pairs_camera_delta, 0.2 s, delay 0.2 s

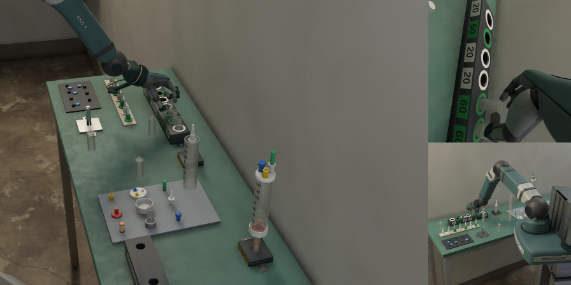R -124 -110 1799, 55 81 20, 50 -51 70, 15, tips 18 26 107, 17 68 108, 6 43 72. Base. Camera 980, 6 -83 -56

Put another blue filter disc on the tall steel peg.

position x=-43 y=-33 z=+6 rotation rx=+3.4 ry=-1.7 rz=+2.7 grip=-1 thumb thumb_x=+0 thumb_y=+1 thumb_z=+0 index index_x=+0 index_y=-1 index_z=+0 middle middle_x=+0 middle_y=+0 middle_z=+2 | base forward=+0 left=+0 turn_left=+0.0
